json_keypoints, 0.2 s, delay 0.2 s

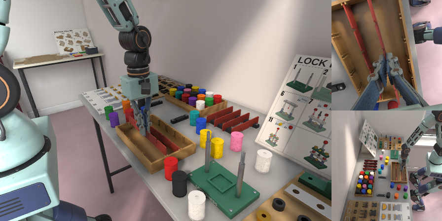R 355 101 844, -1 0 -100, -99 -11 1, 2. Base. Camera 168 -449 1184, 39 81 -43, 89 -46 -5
{"arm": {"points": [355.7, 101.4, 964.0, 365.8, 102.4, 844.0, 344.1, 100.0, 844.1]}, "base": [0.0, 0.0, 0.000]}

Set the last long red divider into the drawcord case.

{"arm": {"points": [355.3, 101.7, 953.9, 364.6, 102.6, 833.8, 344.7, 100.4, 834.0]}, "base": [-0.1, 0.1, 0.000]}
